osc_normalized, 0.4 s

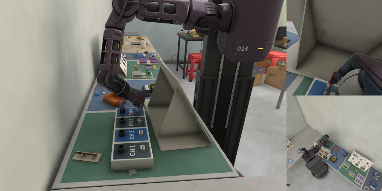R 128 -425 70, -45 2 -89, -4 100 4, 0, tips 12 30 105, 14 45 106, 6 38 53, -8 36 47, -18 35 42. Base. Camera 890 -348 460, -91 -7 -41, -7 100 0

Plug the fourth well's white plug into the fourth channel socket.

[0.000, 0.000, -0.027, 0.000, 0.000, 0.000, 1.00, 0.000, 0.000, 0.000, 0.001, 0.005, 0.006, 0.000, 0.000, 0.007, 0.001, 0.004, 0.007, -0.002, 0.000, 0.007, 0.000, 0.000, 0.000]
